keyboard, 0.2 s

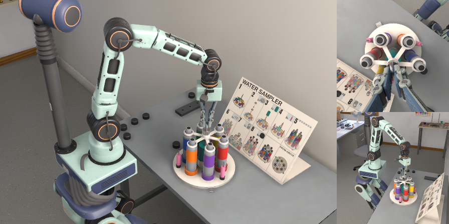R 153 1020 1316, 0 100 0, -100 0 5, 8. Base. Camera 1264, 0 59 81, 100 0 0

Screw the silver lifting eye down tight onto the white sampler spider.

> d1 e22 x8
